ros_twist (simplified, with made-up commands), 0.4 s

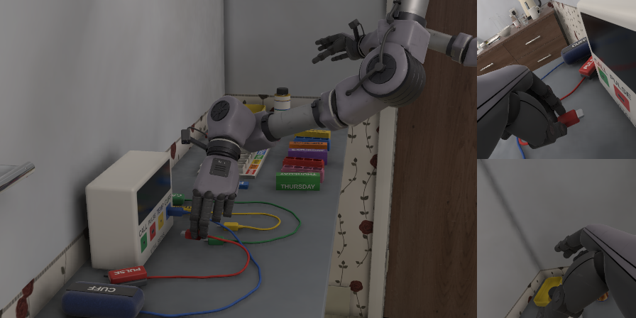R 520 -226 261, 87 27 -42, 39 -89 23, 96, tips 15 -12 123, 26 105 124, 5 106 125, -16 106 122, -40 102 103. L 286 592 56, 8 16 -98, 52 -85 -10, 7, tips 13 -35 124, 22 -60 126, 5 -54 125, -12 -42 56, -27 -39 52. Base. Camera -430 1417 541, 58 -76 -31, -80 -60 -1

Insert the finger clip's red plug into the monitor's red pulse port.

right_twist: {linear: {x: 0.000, y: 0.000, z: 0.000}, angular: {x: 0.00, y: 0.00, z: 0.00}}
right_gripper: {position: 0.096}
right_thumb: {thumb_x: 0.000, thumb_y: 0.000, thumb_z: 0.000}
right_index: {index_x: 0.000, index_y: 0.000, index_z: 0.000}
right_middle: {middle_x: 0.000, middle_y: 0.000, middle_z: 0.000}
right_ring: {ring_x: 0.000, ring_y: 0.000, ring_z: 0.000}
right_little: {little_x: 0.000, little_y: 0.000, little_z: 0.000}
left_twist: {linear: {x: 0.023, y: 0.008, z: 0.000}, angular: {x: 0.00, y: 0.03, z: -0.05}}
left_gripper: {position: 0.000}
left_thumb: {thumb_x: 0.000, thumb_y: 0.000, thumb_z: 0.000}
left_index: {index_x: 0.000, index_y: 0.000, index_z: 0.000}
left_middle: {middle_x: 0.000, middle_y: 0.000, middle_z: 0.000}
left_ring: {ring_x: 0.000, ring_y: 0.000, ring_z: 0.000}
left_little: {little_x: 0.000, little_y: 0.000, little_z: 0.000}
cmd_vel: {linear: {x: 0.000, y: 0.000}, angular: {z: 0.000}}
